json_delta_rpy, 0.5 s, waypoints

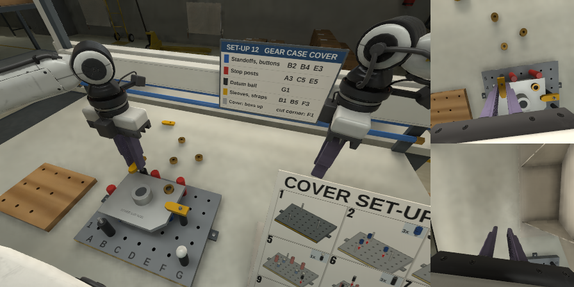R 502 -89 169, 0 0 -100, -99 16 0, 27. L 384 352 125, 0 0 -100, 6 -100 0, 19. Base. Camera 148 31 500, 69 27 -67, 37 -93 0

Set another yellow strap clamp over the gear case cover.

{"right": {"position": {"x": 0.0, "y": 0.0, "z": 0.1}}, "left": {"position": {"x": 0.2, "y": -0.4, "z": -9.3}, "rotation": {"roll": -0.1, "pitch": 0.0, "yaw": 0.1}, "grip": 0.00}, "base": {"forward": -0.1, "left": 0.0, "turn_left": 0.0}}
